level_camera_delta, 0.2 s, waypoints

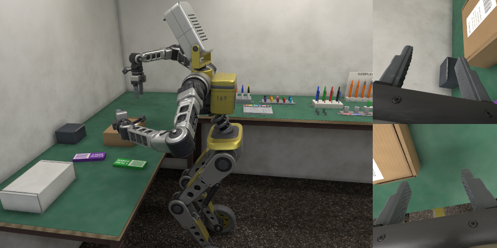R -289 470 1607, 0 100 0, 17 0 99, 70. L -328 476 1238, -38 8 92, 5 100 -6, 60. Base. Camera 1432, -1 38 92, 100 3 0

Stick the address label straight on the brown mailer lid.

done
